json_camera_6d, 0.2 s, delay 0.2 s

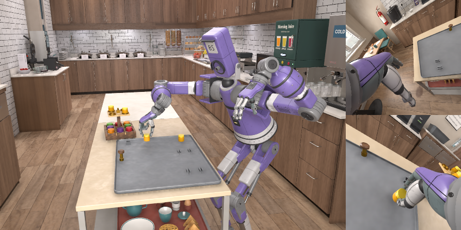R -152 111 1702, 2 96 26, -100 1 5, 17, tips 15 24 124, 15 68 125, 6 43 71, -10 40 63. L 304 -4 1239, 2 96 27, 83 -16 53, 96, tips 15 12 123, 21 -106 124, 4 -106 125, -13 -107 122. Base. Camera 632, -2 -96 -27
{"right": {"position": [-0.152, 0.111, 1.702], "rotation": [-0.046, 0.264, -0.963, -0.999, 0.007, 0.050], "gripper": 0.017, "thumb": [0.015, 0.024, 0.124], "index": [0.015, 0.068, 0.125], "middle": [0.006, 0.043, 0.071], "ring": [-0.010, 0.040, 0.063]}, "left": {"position": [0.304, -0.004, 1.239], "rotation": [-0.556, -0.214, 0.803, 0.831, -0.162, 0.533], "gripper": 0.096, "thumb": [0.015, 0.012, 0.123], "index": [0.021, -0.106, 0.124], "middle": [0.004, -0.106, 0.125], "ring": [-0.013, -0.107, 0.122]}, "base": [0.000, 0.000, 0.000]}

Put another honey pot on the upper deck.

{"right": {"position": [-0.221, 0.046, 1.737], "rotation": [-0.024, 0.266, -0.964, -1.000, 0.012, 0.028], "gripper": 0.001, "thumb": [0.016, 0.043, 0.120], "index": [0.017, 0.050, 0.120], "middle": [0.006, 0.043, 0.067], "ring": [-0.010, 0.040, 0.058]}, "left": {"position": [0.304, -0.004, 1.239], "rotation": [-0.557, -0.214, 0.803, 0.831, -0.162, 0.533], "gripper": 0.096, "thumb": [0.015, 0.012, 0.123], "index": [0.021, -0.106, 0.124], "middle": [0.004, -0.106, 0.125], "ring": [-0.013, -0.107, 0.122]}, "base": [0.000, 0.000, 0.000]}
